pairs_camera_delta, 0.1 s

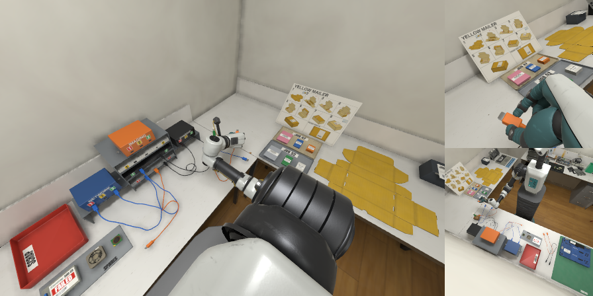R 79 -74 800, 9 -24 97, 100 -1 -9, 5, tips 16 33 124, 16 61 125, 7 45 63, -10 43 56, -22 41 51. Base. Head -50 48. Camera 748, 0 -67 -75

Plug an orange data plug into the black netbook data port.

position x=+1 y=-25 z=-31 rotation rx=+3.8 ry=+0.7 rz=-1.5 grip=-5 thumb thumb_x=+1 thumb_y=+12 thumb_z=-4 index index_x=+2 index_y=-12 index_z=-4 middle middle_x=+0 middle_y=+0 middle_z=+0 ring ring_x=+0 ring_y=+0 ring_z=+0 little little_x=+0 little_y=+0 little_z=+0 | base forward=+0 left=+0 turn_left=+0.0 | head pan=+0.2 tilt=+0.0
